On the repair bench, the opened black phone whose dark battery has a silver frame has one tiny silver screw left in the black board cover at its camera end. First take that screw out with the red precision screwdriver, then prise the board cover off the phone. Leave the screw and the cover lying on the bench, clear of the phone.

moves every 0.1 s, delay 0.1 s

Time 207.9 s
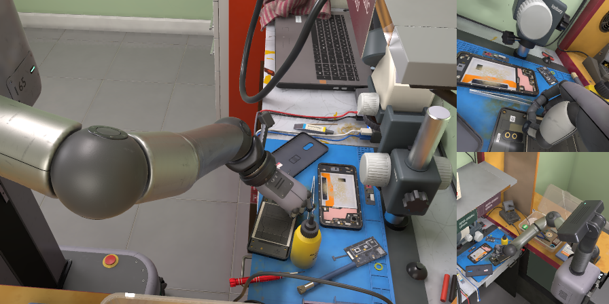C544 R530657376522594527577500436000t513535589i516542591m506538551r491537545e468578324

R499499501499505502500t501498500i500502500m500499502r500499501
R499499502497510504500t501494500i499507500m500500506r500499505
R500499502496513506500t500491501i498510501m500499510r500498507
R499499502496515507500m500499506r500497507
R499499502496515507500t500496501m499500505r500498506
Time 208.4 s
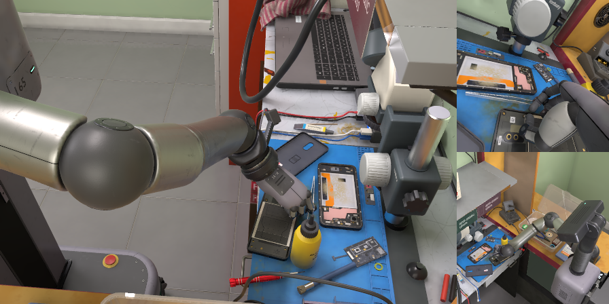C544 R530657376520596521568502427005t514527590i515552592m506537559r491534552e470578329

R499498502496516506500i500501500m500500503
R499498502496516506500m500500503
R500498502495516507500
R500498501495516507500
R500498501495516507500t501501500i500499500
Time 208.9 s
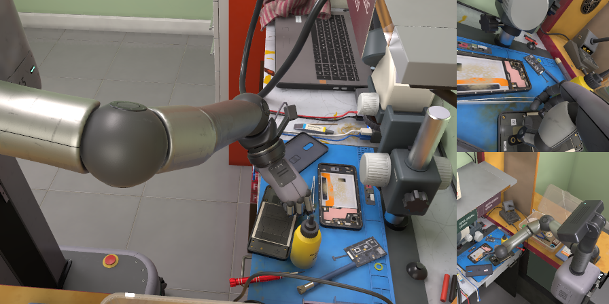C544 R530657376514598511550502413006t514526591i515553592m505537562r491533555e472580337

R499499501496516507500
R499499502496516506500
R499500502496515506500
R499500502496513505500
R499503501
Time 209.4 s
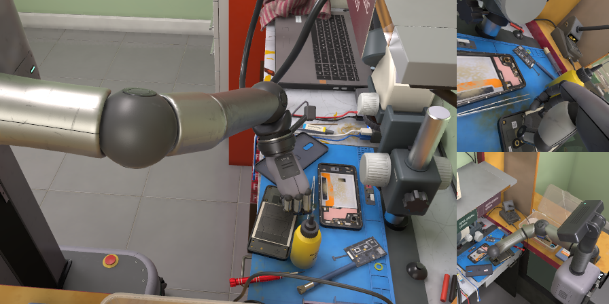C544 R530657377507600503530501405005t515527591i515552592m505537562r491533555e473582346

R499506500499505502500
R500507500
R500506500
hold
hold
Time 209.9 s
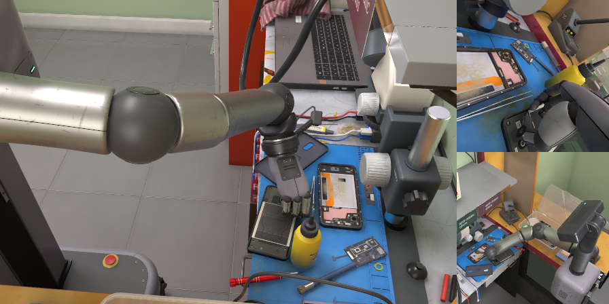C544 R530659376505600502526500403005t515527591i515552592m505537562r491533555e473585349

hold
R499501502
Rt500503500i500496500
Rt500504500i500495500
R499500502i500495500
Rt500504500i501495501
Ri501496500
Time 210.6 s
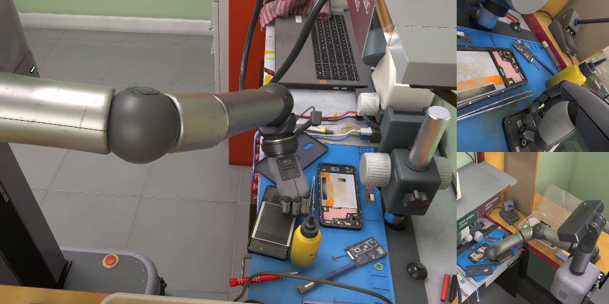C544 R530660377505600502526500403000t515530591i516547591m505537562r491533555e473585349

Rt499504500i500496500
Rt500504500i499500500
Rt500504500
Rt500501499i500498499
Rt501502497i501495497m500500498r500501498
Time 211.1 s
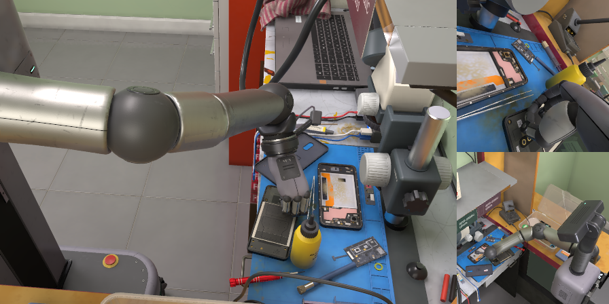C544 R530659377505600502526501403000t514535591i516545592m505537563r491533555e473585349

Rm500500497r500500498
Rt501504497i501494497r500500497
Rm500500497
R499500501500498500500t500506497i501494497r500500498
R499500501500494500500t501507497i502493497m500500497r500501498
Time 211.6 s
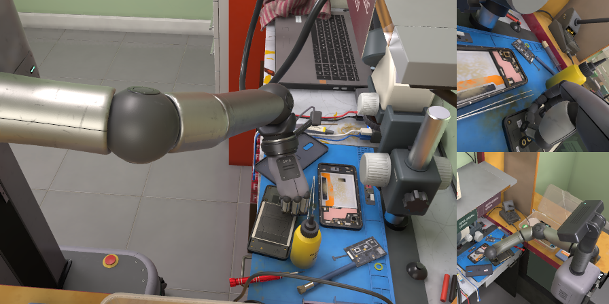C544 R530660377505600502526501403000t515533590i516544591m506537559r491534552e473585349

R499500501500489500500
R500500501500485500500t501508496i500492495m500500497r500501498
R500500500500482500500
R500500500499480500500t502509495i497492494m500500498r500501498
R499500499499479500500t504509495i499490493m500501498r500501498
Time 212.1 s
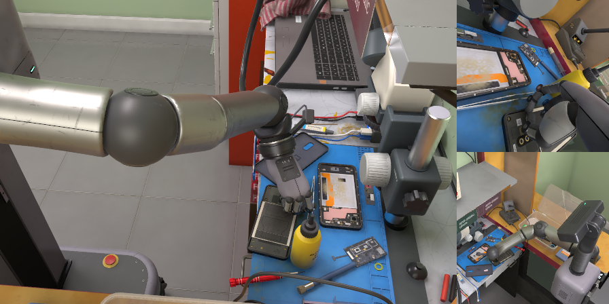C544 R530659377505600503542500409000t513534590i519543592m506537555r491535550e473582345

R499500499500479500500
R499500500500479500500e497495482
R499500500500478500500
R499500500500479500500
R500500500500479500500
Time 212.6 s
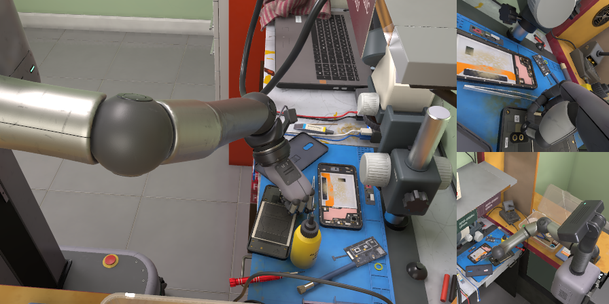C544 R530659377504600504567500426000t514534591i516544592m506538553r491536548e472580338

R500500501500482500500
R500500501500485500500
R500500501500490500500
R499500501500494500500
hold
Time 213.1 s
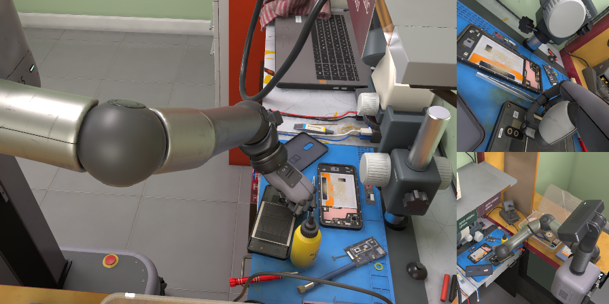C544 R530659376503600505581500442000t515533591i516543592m506538553r491536548e471578334

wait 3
R500499501
hold
R500498501
R499497501t501509495i502492495m500500499r500501499
R499495501t501506497i501494497
R499494500t501505497i501495497
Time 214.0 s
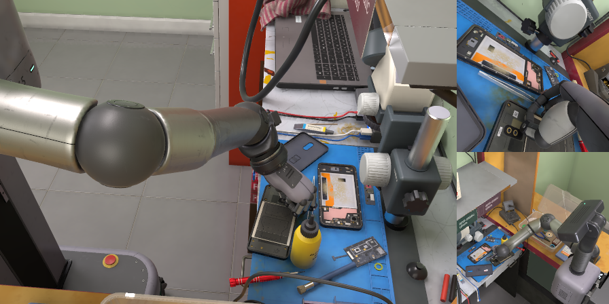C544 R530659377503600505582500443000t515533591i516543592m506538553r491536547e471577334

R500493500
R500493501m500500501r500499500
R500493501
R499494501
Rt500507496i501494497
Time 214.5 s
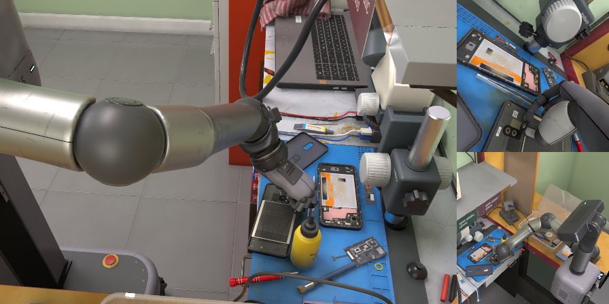C544 R530657377503600505582500443000t515534591i516543591m506538553r491536547e471576333

Rt500507496i501494496
Rt501508496i502493496
Rt501509495i501492495m500500499
Rt501510494i501491494
Rr500501500
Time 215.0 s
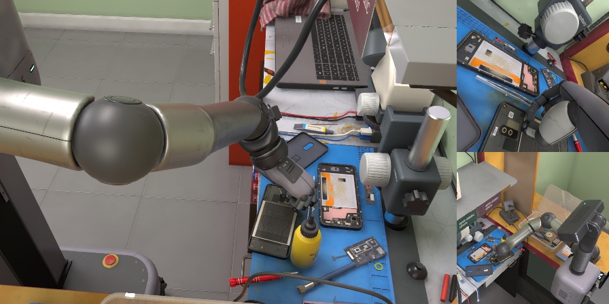C544 R530656377503600505582500443000t515534590i516542591m506538553r491536547e471576333

hold
Rt501505497i501495497m500501498r500501498
Rt500501499i500499499m499500500r500500499e500504499
R499498501m500499502r500499502e500504498
Rm500499504r500498503e499506496
Rm500499504r500499503e498507495
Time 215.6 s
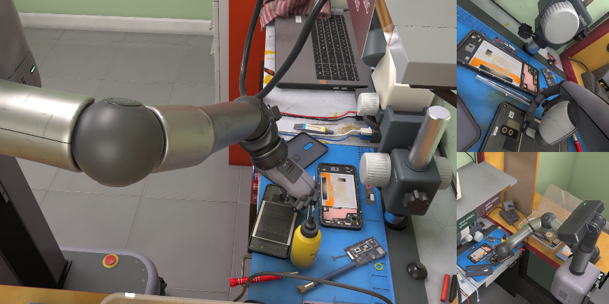C544 R530656377503600505582500443000t514534590i517543591m505538553r491536547e471577332

Rr500499502e498509495
Rm500500502r500500502e498511495
Rm500500501e498512495
Rr500500501e498511496
R500499500e497511496
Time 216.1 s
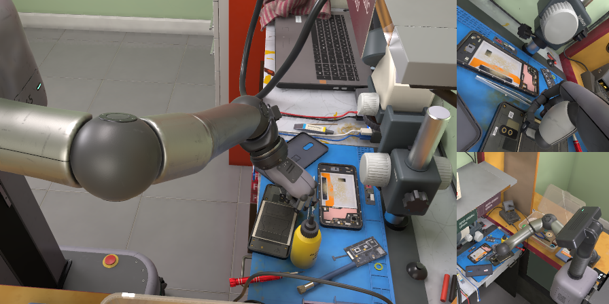C544 R530656377503600505582500443000t514534590i516543591m505537557r491535550e470581330

R500500500e497511496
Re498511497
Re498508498
hold
hold
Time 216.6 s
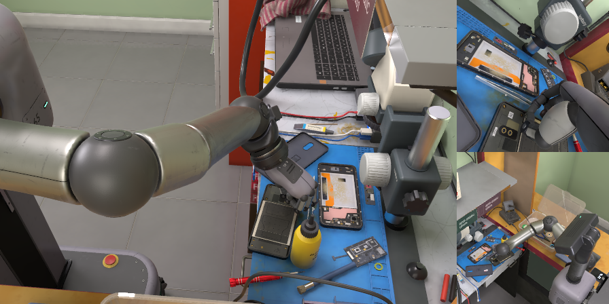C544 R530656377503600505582500443000t514534590i516543591m505537557r491535551e469585329

hold
hold
R499500501500501500500
R500500503500507499500t500500499i500500499m500500501r500500501
R502500504500515499500t500496499i500505500m500499503r500499502
R503500506500520498500t500493500i499509501m500500504r500499504
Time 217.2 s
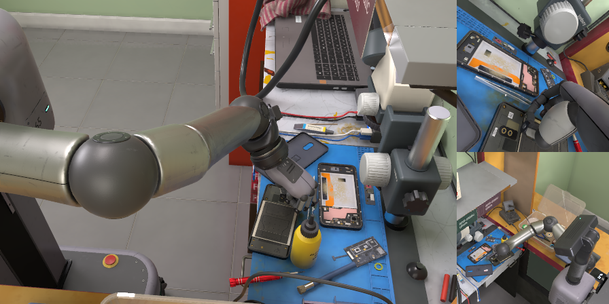C544 R530656377504600505580500440000t514533590i516543591m505537557r491535551e470585331

R504500506500523498500t500493501i499510501m500500504r500499504
R504499507501523498500t500495501m500500503
R504499507501523498500i499502500m500500502
R503499507501523498500
R503500506500523498500
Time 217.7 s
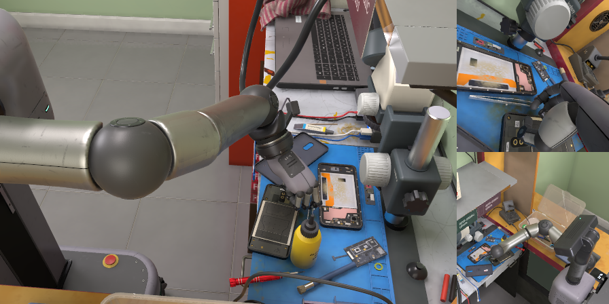C544 R532656379507600504557499418007t514526591i515553592m505536562r491534555e473588340

R504499506500524498500t500501500
R504499506500524498500
R504499507501524498500
R504499507501523498500
R504500506501523498500
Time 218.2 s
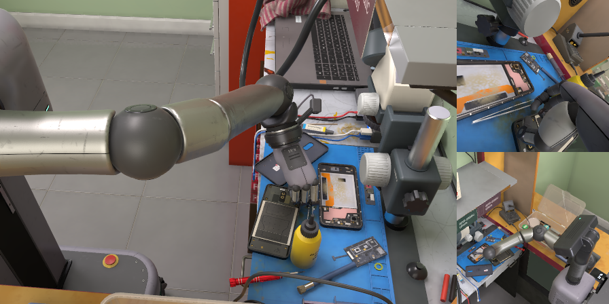C544 R534656381511599502527499404006t514526591i515553592m505536562r491534555e474592351

R504500506500523498500
R504499506500523498500
R503499507501522498500
R502501506501518499500
R501503504500513499500
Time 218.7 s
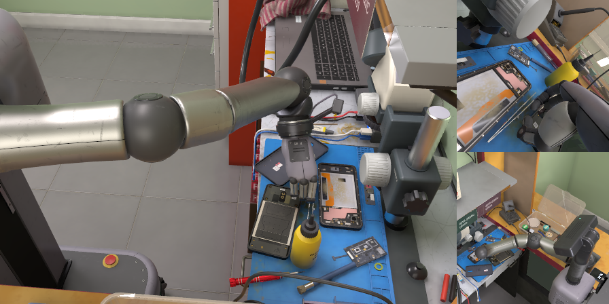C544 R536656384513599499496500400006t514526591i515553592m505536562r491534555e473597363

R500503502500508499500
hold
hold
hold
hold
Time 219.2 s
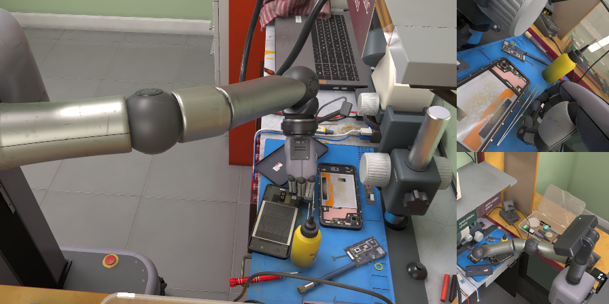C544 R536658384514599498486500401006t514526591i515553592m505536562r491534555e472599367

R499502501
R499504502
R499506502
R499507501
R499506501
R500505500
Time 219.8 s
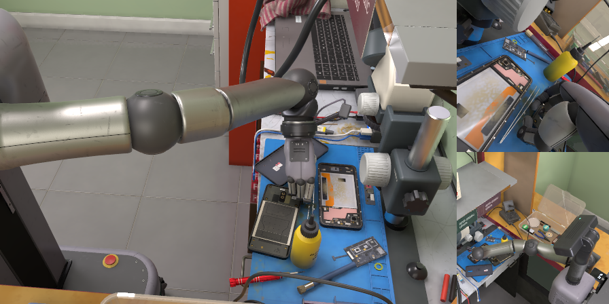C544 R536660385514599498486500401006t514526591i515553592m505536562r491534555e472600368

R501502500
R503501500
R503500500
R503500500
hold
